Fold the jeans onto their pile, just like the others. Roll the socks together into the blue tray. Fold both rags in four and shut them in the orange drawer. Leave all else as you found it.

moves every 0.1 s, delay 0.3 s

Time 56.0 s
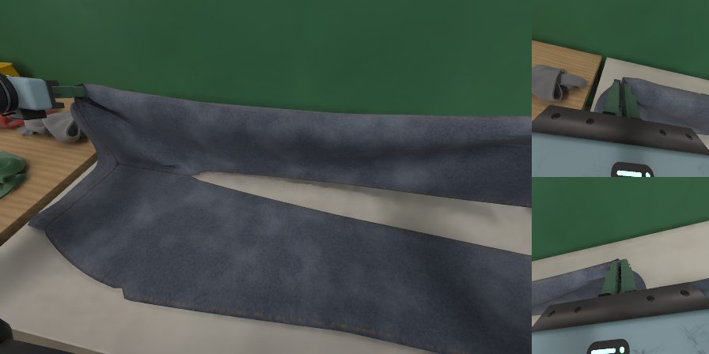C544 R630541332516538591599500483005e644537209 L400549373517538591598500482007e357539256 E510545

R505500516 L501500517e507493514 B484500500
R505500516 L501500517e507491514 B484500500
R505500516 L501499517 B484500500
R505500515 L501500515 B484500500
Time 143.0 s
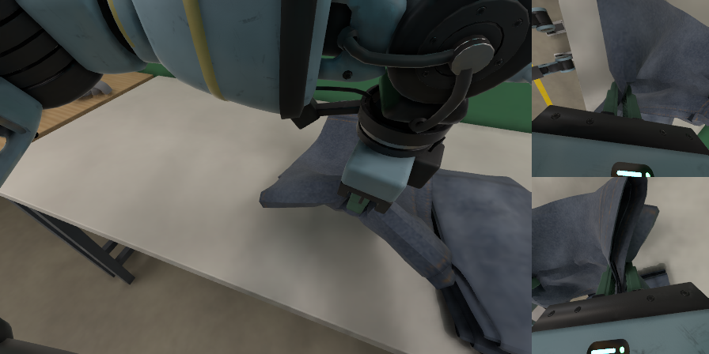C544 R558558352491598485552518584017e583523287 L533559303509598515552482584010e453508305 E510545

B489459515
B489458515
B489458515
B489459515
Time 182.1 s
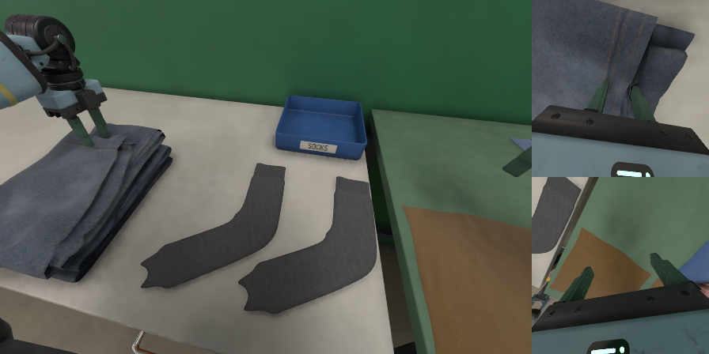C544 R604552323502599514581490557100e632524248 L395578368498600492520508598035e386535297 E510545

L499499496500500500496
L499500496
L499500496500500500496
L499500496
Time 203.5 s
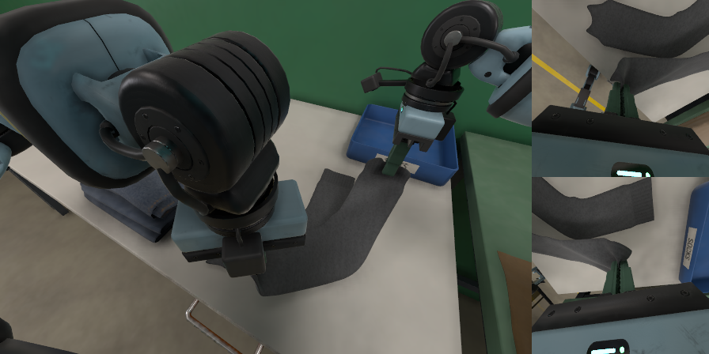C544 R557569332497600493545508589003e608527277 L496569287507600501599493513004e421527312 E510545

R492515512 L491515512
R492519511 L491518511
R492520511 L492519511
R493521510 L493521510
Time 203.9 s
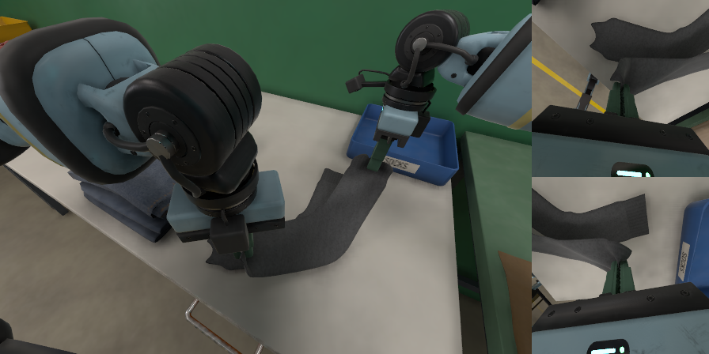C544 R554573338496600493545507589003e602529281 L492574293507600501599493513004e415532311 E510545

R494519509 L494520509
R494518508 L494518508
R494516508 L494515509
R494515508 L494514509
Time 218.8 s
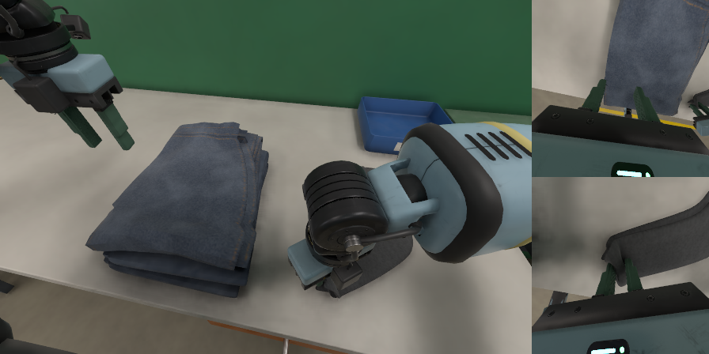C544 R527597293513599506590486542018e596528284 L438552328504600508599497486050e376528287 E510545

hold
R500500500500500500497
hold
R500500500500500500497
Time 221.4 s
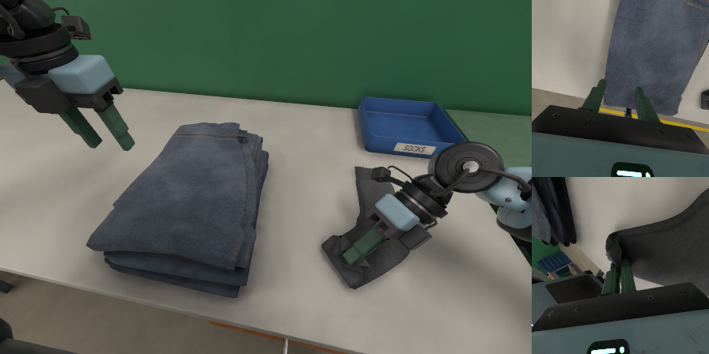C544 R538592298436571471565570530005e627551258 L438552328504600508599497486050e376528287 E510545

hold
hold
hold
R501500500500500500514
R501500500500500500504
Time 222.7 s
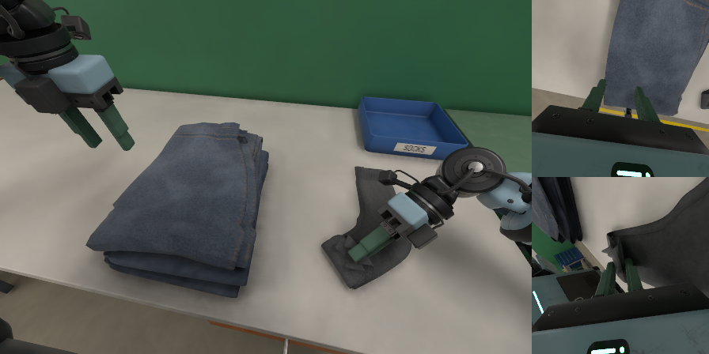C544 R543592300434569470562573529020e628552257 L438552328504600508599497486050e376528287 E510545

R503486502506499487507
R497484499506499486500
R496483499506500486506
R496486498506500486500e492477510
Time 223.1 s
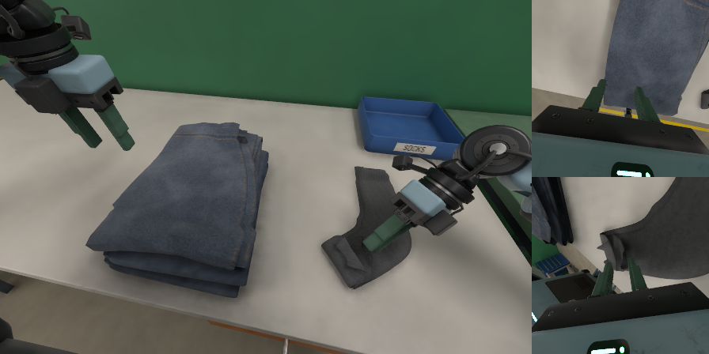C544 R548587303446580475573560534034e629546257 L438552328504600508599497486050e376528287 E510545

R495491498506500486504
R494496498506500486500
R494500497507500486504
R493501497507499485500
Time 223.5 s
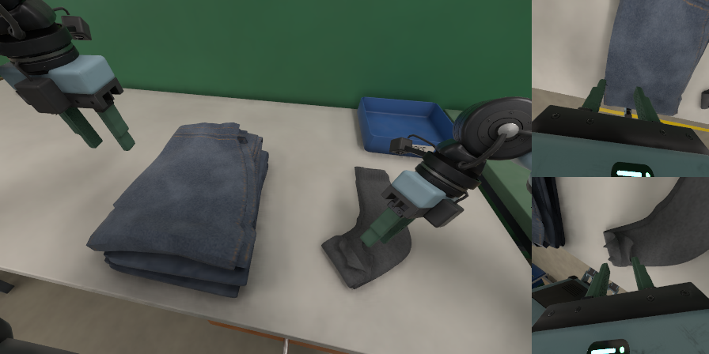C544 R546582302464592484583540538044e626537262 L438553328504600508599497486050e376529287 E510545

R492501496506499485504
R490502496506500486500
R490503495507500486504
R489504494507500486500
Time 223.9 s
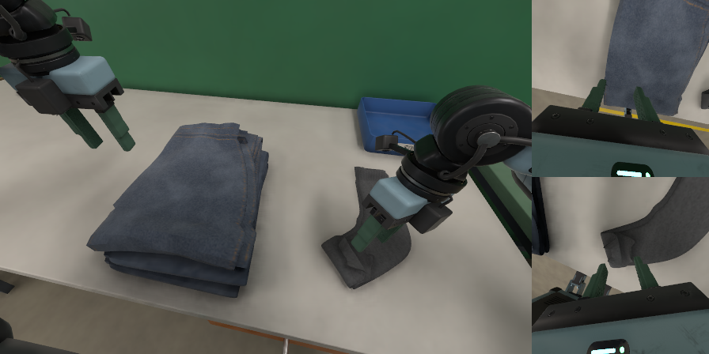C544 R543582301485599493589517542052e620531268 L438553328504600508599497486050e376529287 E510545

R488504494506500486504e472482518
R487505494506500485500e469483519
R488506494506500486500
R492504497504500492500
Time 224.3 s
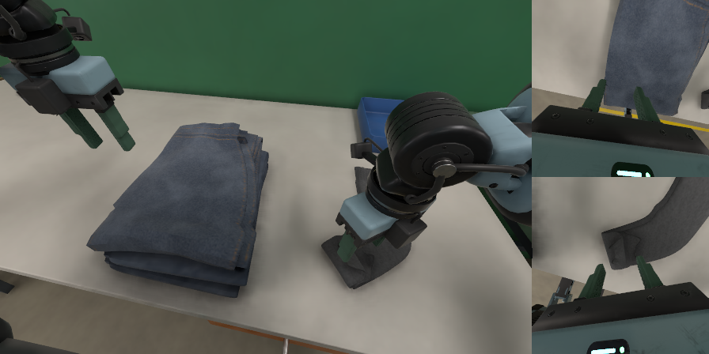C544 R538583298506600503591493542060e610525275 L438553328504600508599497486050e376529287 E510545

hold
hold
hold
R503507502500500499500
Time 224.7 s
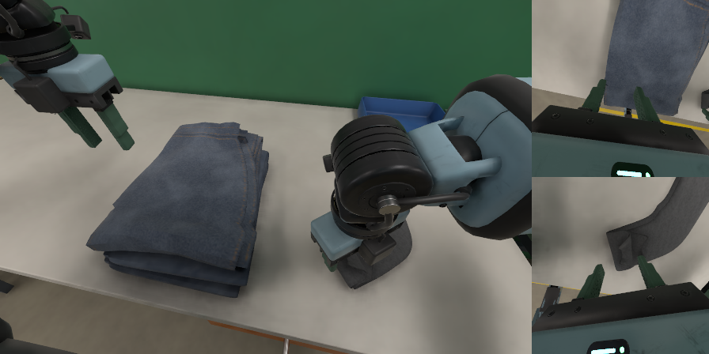C544 R535585297519598509589479541060e601521280 L438552328504600508599497486050e376528287 E510545

R506514504500499498503
R506517503501499498500
R505516502501500498496
R502514501
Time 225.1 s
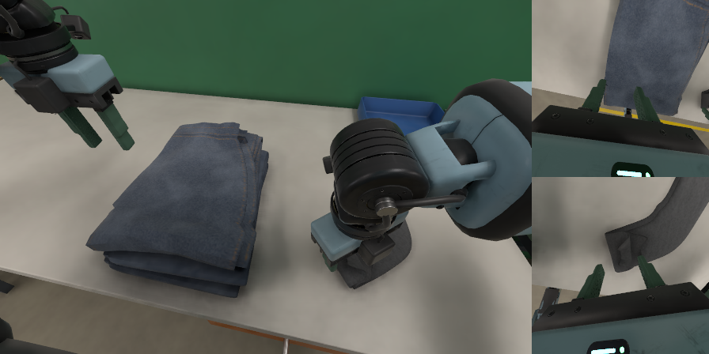C544 R536587298520598509588478541062e601523280 L438552328504600508599497486050e376528287 E510545

R500513501
R500512500
R500510500
R500506500
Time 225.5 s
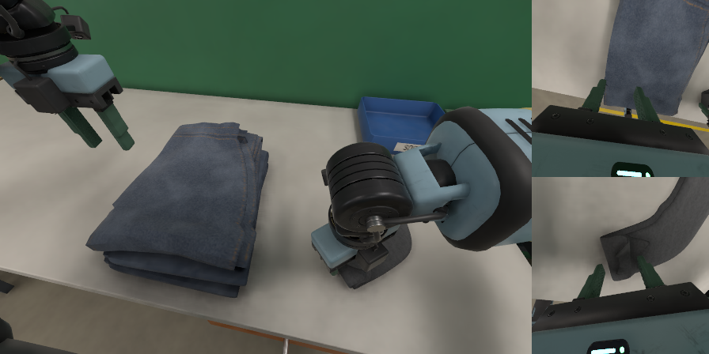C544 R538594298522597510588476541058e601526281 L438552328504600508599497486050e376528287 E510545

hold
hold
hold
R502501500500500500497
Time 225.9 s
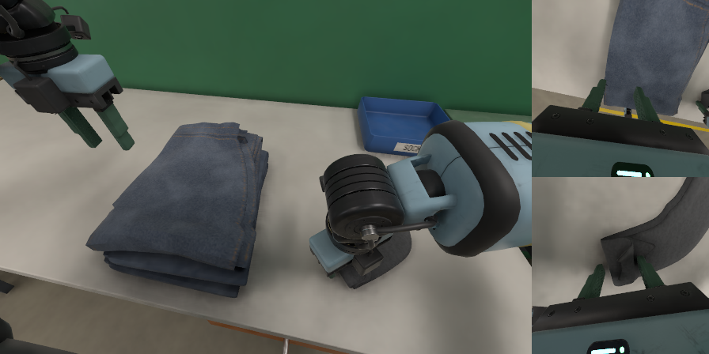C544 R538596299522597510588476541058e601528281 L438552328504600508599497486050e376528287 E510545

R503501501
R504501501500500499497
R504500502
R504500502500500500497
R503499502500500500500
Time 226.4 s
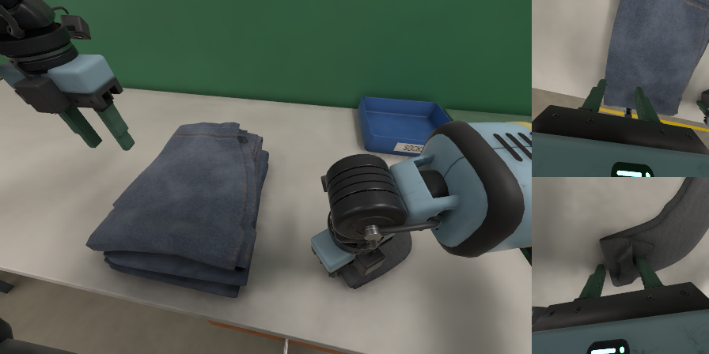C544 R538596299522597510588476541052e602528281 L438552328504600508599497486050e376528287 E510545

R503499501500500500497
R503499501
R503500501500500500497
R503500501
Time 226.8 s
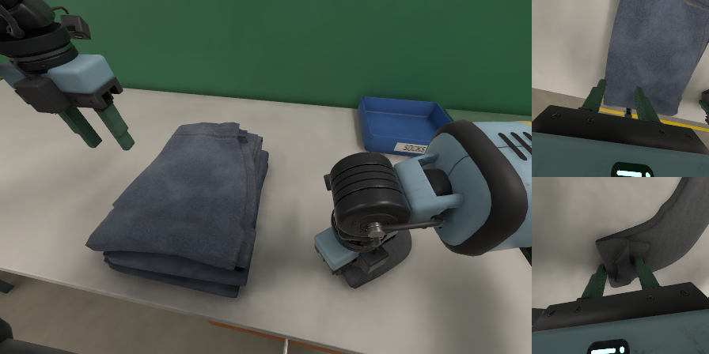C544 R540596300522597510588476541046e603528280 L438552328504600508599497486050e376528287 E510545

R503499502500500500497
R503499502
R503499502500500500497
R503500501
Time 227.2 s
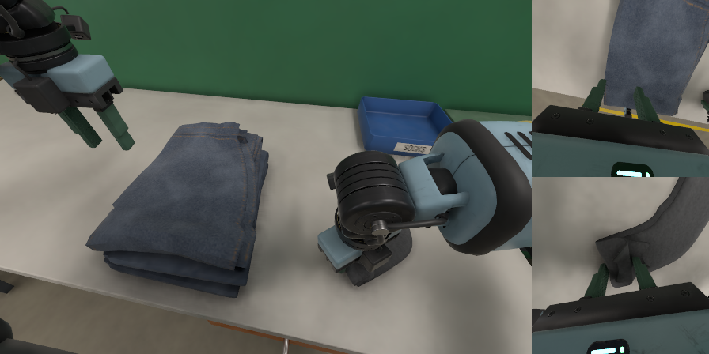C544 R541596300522597510588476541040e604528279 L438552328504600508599497486050e376528287 E510545

R502500501500500500497
R501500500
R500500500500500500497
hold
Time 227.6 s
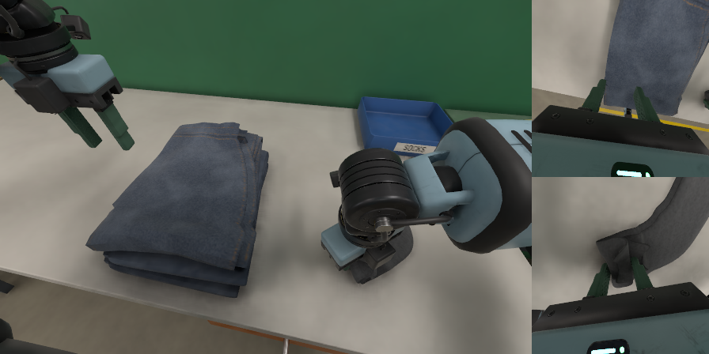C544 R542596301522597510588476541034e605528279 L438552328504600508599497486050e376528287 E510545

R500500500500500500497
hold
R500500500500500500497
hold
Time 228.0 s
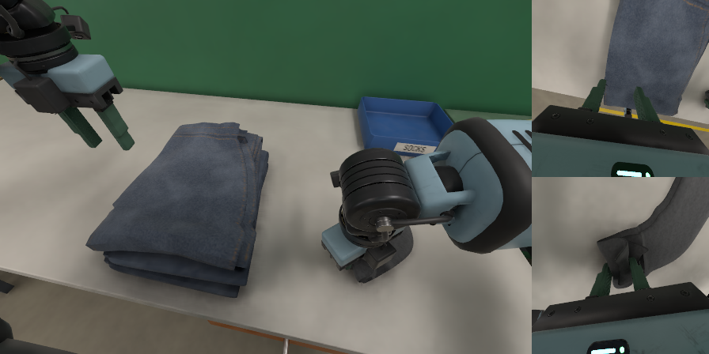C544 R542596301522597510588476541028e605528279 L438552328504600508599497486050e376528287 E510545

R500500500500500500497
hold
R500500500500500500497
hold
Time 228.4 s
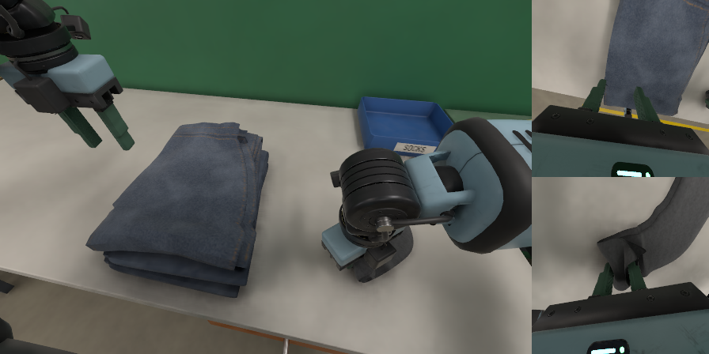C544 R542596301522597510588476541022e605528279 L438552328504600508599497486050e376528287 E510545

R500500500500500500497
hold
R500500500500500500497
hold
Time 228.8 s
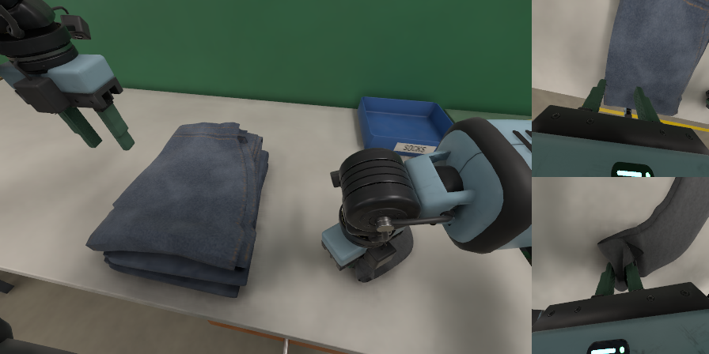C544 R542596301522597510588476541016e605528279 L438552328504600508599497486050e376528287 E510545

R500500500500500500497
hold
R500500500500500500497
hold
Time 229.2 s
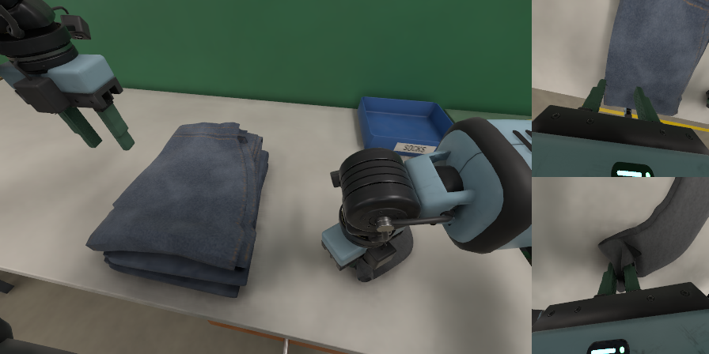C544 R542596301522597510588476541011e605528279 L438552328504600508599497486050e376528287 E510545

hold
hold
R500500500500500500497
hold
hold
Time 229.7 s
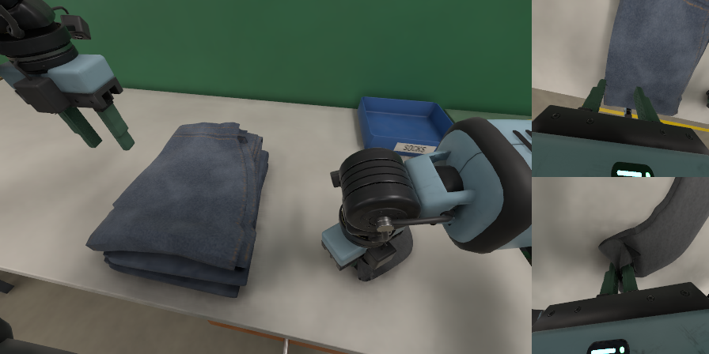C544 R542596301522597510588476541009e605528279 L438552328504600508599497486050e376528287 E510545

hold
R502495501497500507500
R504491501494500514500e524503483
R505490501493501517500e527505480
R505491501492501517500e527507480
R505493502492500517500
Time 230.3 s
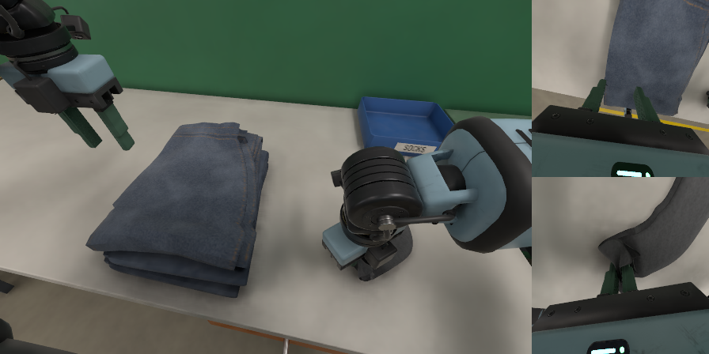C544 R543594301515599507589483542008e610529275 L438552328504600508599497486050e376528287 E510545

R505495503492500517500
R506497503493500517500
R507499503493500517500
R507500503492500517500
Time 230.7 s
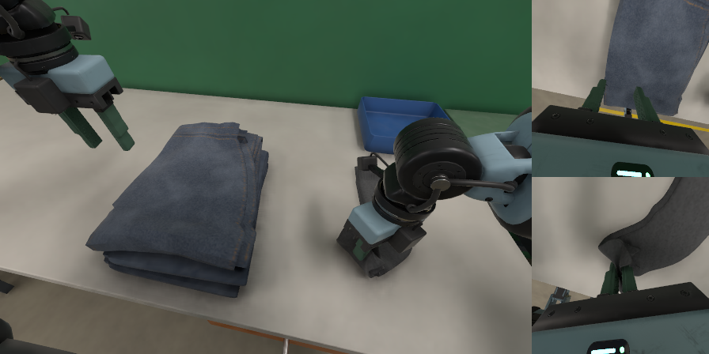C544 R545591301490599495590511542008e620533267 L438552328504600508599497486050e376528287 E510545

R507500503492501517500
R507500503492501517500
R507500503492500517500
R505501503492500517500
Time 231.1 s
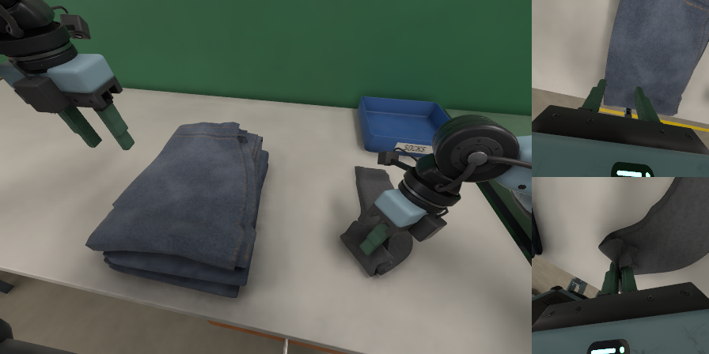C544 R548590303466593484584538539007e627540260 L438552328504600508599497486050e376528287 E510545

R504502502493500517500
R504503501493500517500
R503503501493500516500
R501502501495501510500
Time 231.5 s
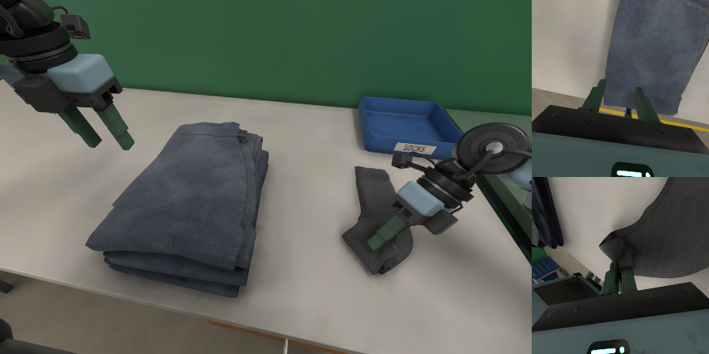C544 R550590304444579474571562533007e629547256 L438552328504600508599497486050e376528287 E510545

hold
hold
hold
hold
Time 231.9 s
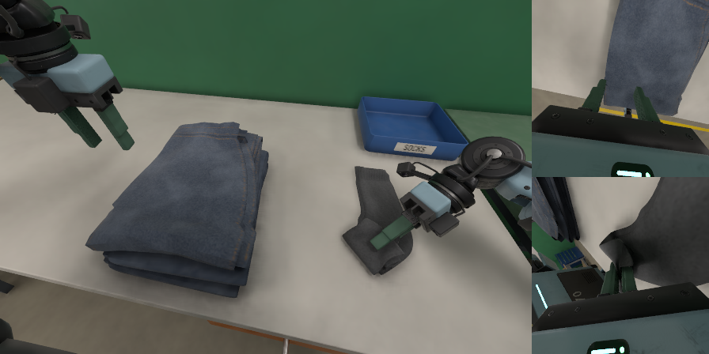C544 R551591304430564468559576527007e629552255 L437552328504600508599497486050e376528287 E510545

R501501500500500500503
R501501500500499500513
hold
R502500501500500500500
R512499505501500498500
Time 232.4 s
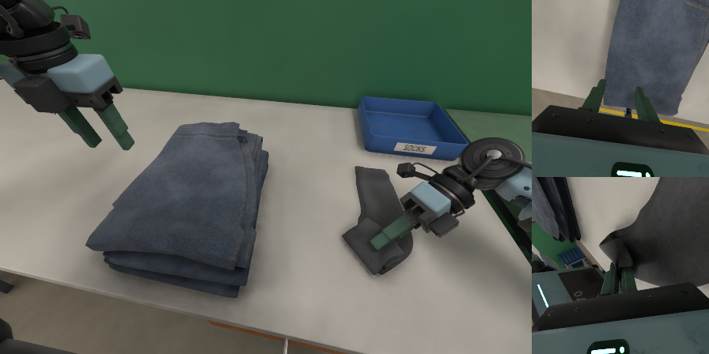C544 R551591304431565468559576527017e630552255 L438552328504600508599497486050e376528287 E510545

R522499510502500496500
R526497512502500495500e501490500
R523495511503500494507
R514491507505500490500
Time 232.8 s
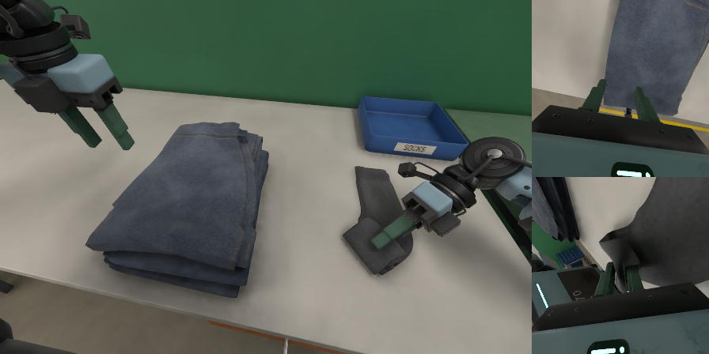C544 R555591306432566468560575528020e630551255 L438552328504600508599497486050e376528287 E510545

R506487503506500486508
R500482500507500484500
R498479499507500483506
R497482499507500483500
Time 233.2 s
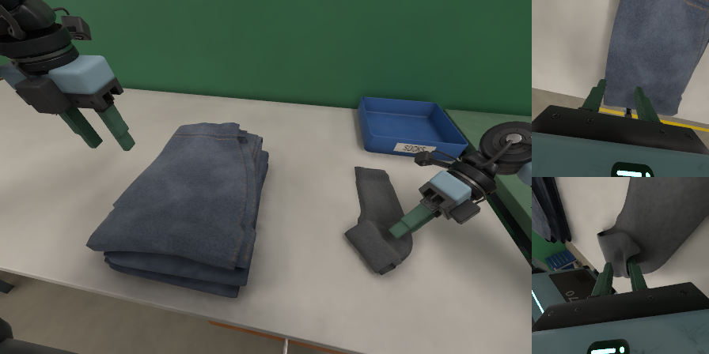C544 R562589309440576473568566532033e630545255 L438552328504600508599497486050e376528287 E510545

R497487499508500484504
R496494499507499484500
R495499498507499484504
R493501497507500484500
